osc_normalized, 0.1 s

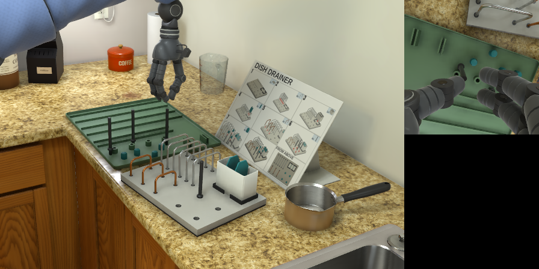R 810 -136 188, -14 -9 -99, -98 14 13, 16, tips 0 -20 176, 15 19 178, -15 18 178. Base. Camera -488 -1189 839, 74 52 -43, 59 -81 4

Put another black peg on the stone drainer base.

[0.014, 0.015, -0.039, 0.000, 0.000, 0.000, 0.79, 0.000, 0.000, 0.000, 0.000, 0.000, 0.000, 0.000, 0.000, 0.000, 0.000, 0.000, 0.000]
